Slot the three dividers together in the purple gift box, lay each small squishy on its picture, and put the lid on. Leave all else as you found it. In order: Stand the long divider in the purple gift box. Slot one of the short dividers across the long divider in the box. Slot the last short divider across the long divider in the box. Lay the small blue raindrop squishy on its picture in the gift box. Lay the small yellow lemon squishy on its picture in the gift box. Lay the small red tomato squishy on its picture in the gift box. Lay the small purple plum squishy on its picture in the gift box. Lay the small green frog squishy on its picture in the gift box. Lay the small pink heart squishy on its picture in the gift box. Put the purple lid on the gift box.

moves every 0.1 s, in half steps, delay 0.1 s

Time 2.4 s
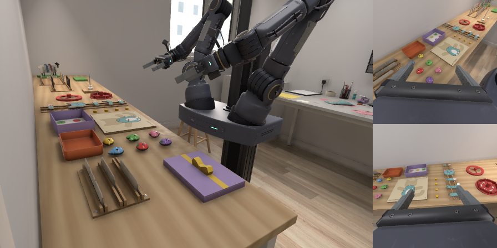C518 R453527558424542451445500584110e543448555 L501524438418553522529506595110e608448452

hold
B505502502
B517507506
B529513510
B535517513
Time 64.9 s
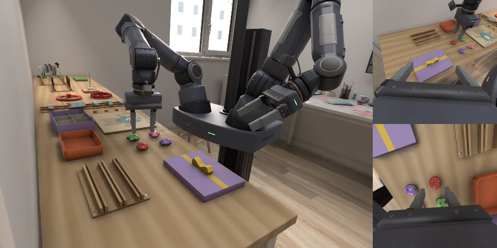C518 R472567421499600500407500462050e446483491 L544541388418557499498500600110e604448439

hold
R499498502
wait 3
R498498504 L501498503
L501496503
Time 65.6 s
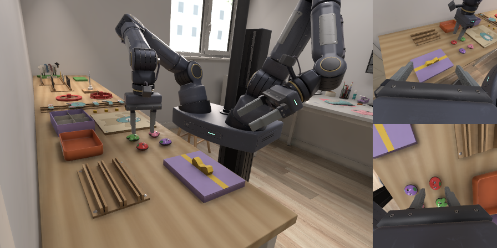C518 R472567421500600500407500463050e446483491 L544541388418557499498500600110e604448439

hold
hold
hold
R499512502500502500500
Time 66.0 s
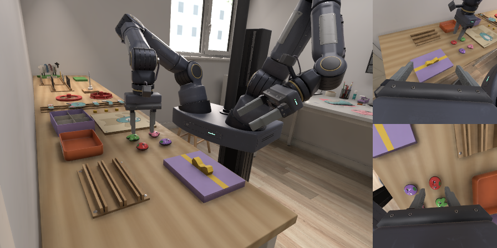C518 R471567421500600500407500463050e446483491 L544540388418557499499500600110e604448439

R499528502
R498544499500502500500
R498550499498502499500
R499544502
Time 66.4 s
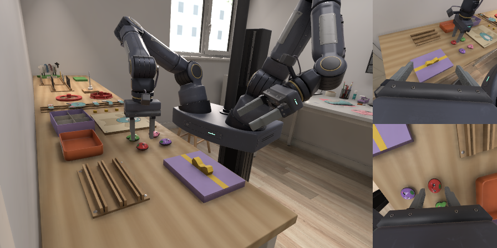C518 R471574421500600500407500464050e445486489 L544540388418557499498500600110e604448439

R501528503500502500475
R502514501
R500506500
hold
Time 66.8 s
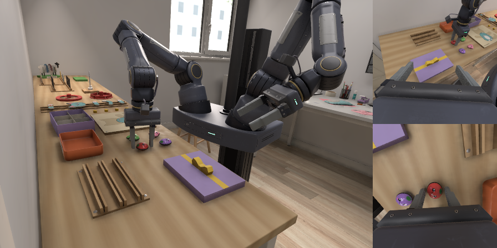C518 R471580421500600500406500465050e444489487 L544540388418557499498500600110e604448439

hold
hold
R501498503
hold
hold
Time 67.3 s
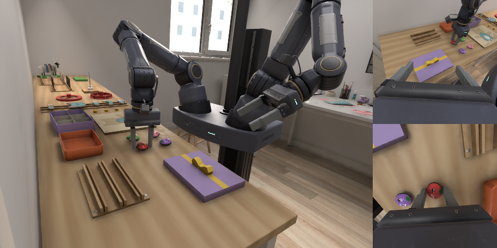C518 R471580421500600500406500465037e444489487 L544540388418557499498500600110e604448439

hold
R499484502
R499466502
R501442503
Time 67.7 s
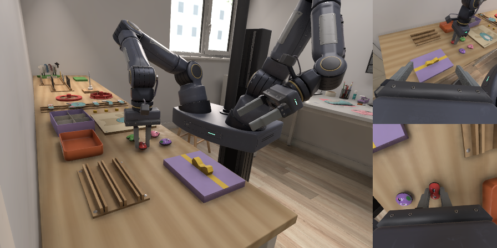C518 R471579421500600500406500465025e444488487 L544540388418557499498500600110e604448439

R498422504
R486412513500498500500
R469414526500496500500
R445440542500494500500
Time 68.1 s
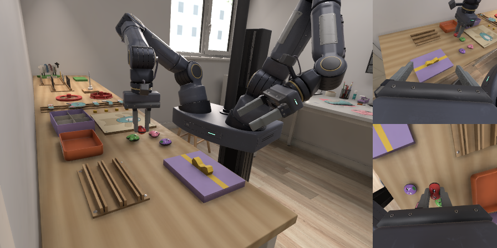C518 R470563422500600500407500464025e446481493 L544540388418557499498500600110e604448439

R424468557500492500500
R415490566500492500500
R413496567500492500500
R415498566500492500500
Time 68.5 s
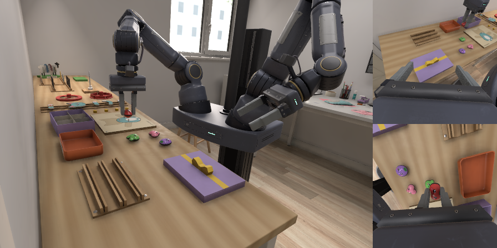C518 R455555433500600500409500459025e444476508 L544540388418557499499500600110e604448439

R415500566502492501500
R416500564502492501500
R413500565500492500500
R416498564500492500500e492510553
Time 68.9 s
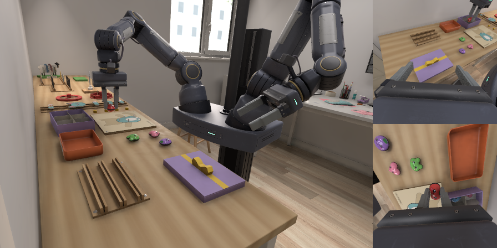C518 R435555447500600500411500454025e442476523 L544540388418557499498500600110e604448439

R413498565500492500500
R416500564500492500500
R416500564502492501500
R416498564501492503500
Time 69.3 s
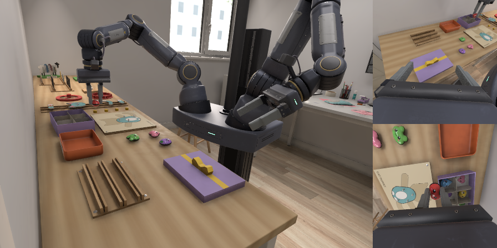C518 R416555461501600500414500448025e440478534 L544540388418557499499500600110e604448439

R416500564499492502500
R413502565500492500500
R419508561500492500500
R438526548502494501500
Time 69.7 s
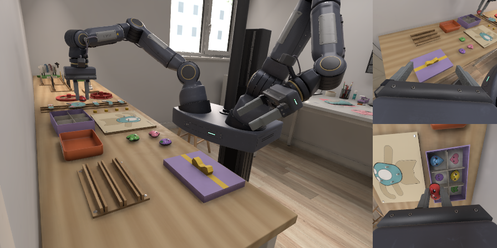C518 R397555475501600500418500443025e439482540 L544540388418557499498500600110e604448439

R460544533501496503500
R480542516499498502500
R496530505
R503516499
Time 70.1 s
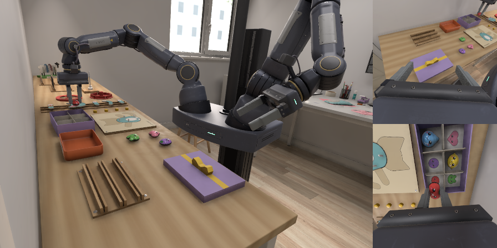C518 R387563483500600500420500440025e436488542 L544540388418557499498500600110e604448439

hold
R502498501
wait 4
R503498499
hold
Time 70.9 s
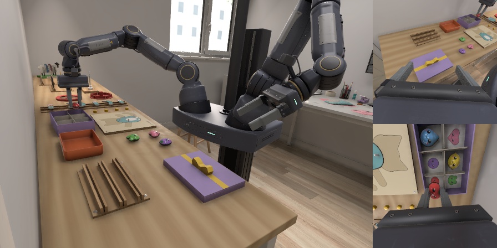C518 R387565483500600500420500440025e435488542 L544540388418557499498500600110e604448439

hold
hold
R503512499
R503526499500498500500
R502540501
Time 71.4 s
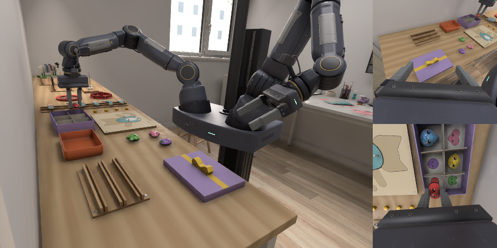C518 R387566483500600500420500440025e435489542 L544540388418557499498500600110e604448439

R502546501
R504540502
R502528501500500500513
R501514503
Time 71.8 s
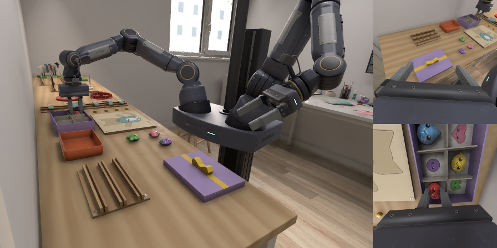C518 R388575482500600500420500440025e433493542 L544540388418557499498500600110e604448439

R500504500
hold
R502498501
hold
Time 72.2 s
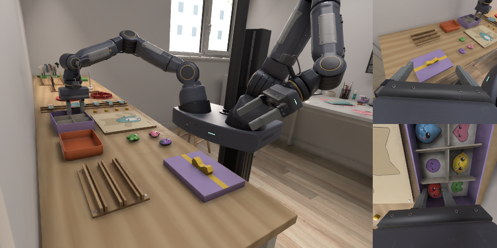C518 R388578482500600500420500440038e433494542 L544540388418557499498500600110e604448439

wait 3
R502484501
R502468501
R502444501
R507426499500500500518
